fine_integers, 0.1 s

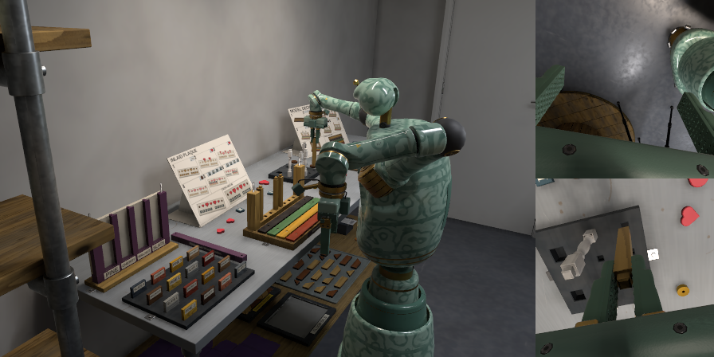R 457 -642 183, 0 -1 -100, -97 25 0, 15. L 175 563 275, 0 1 -100, 0 -100 -1, 110. Base. Camera 13 1641 839, 27 -90 -35, -96 -29 0
45683,-64187,18270,19134,-24817,79,1480,17528,56349,27484,-31343,-18,-11,11000,0,0,0

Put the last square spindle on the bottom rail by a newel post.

45663,-64209,18340,19119,-24797,72,790,17532,56366,27472,-31346,-18,-10,11000,3,9,0
